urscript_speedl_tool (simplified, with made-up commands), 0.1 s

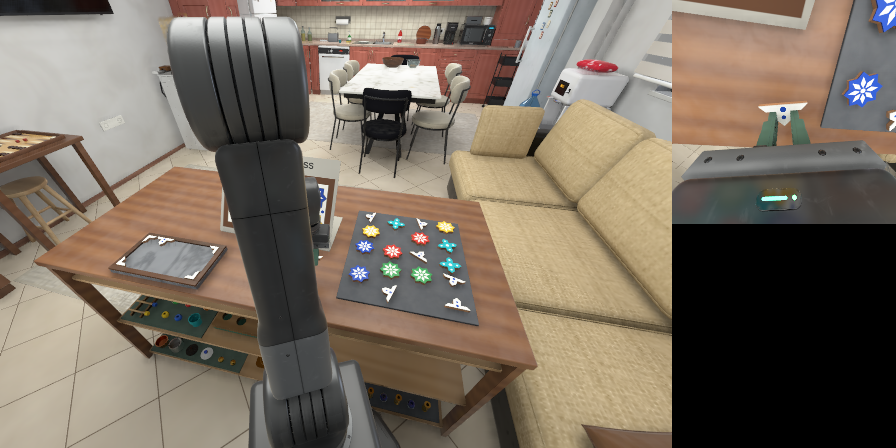R -72 554 497, 1 100 0, 100 -1 -5, 18. Base. Camera 633, 0 64 77, 100 0 0

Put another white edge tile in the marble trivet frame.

speedl(in_tool([0.041, -0.238, -0.001, 0.00, -0.01, 0.08]), a=5)
rq_move(235)
set_base([0.000, 0.000, 0.00])
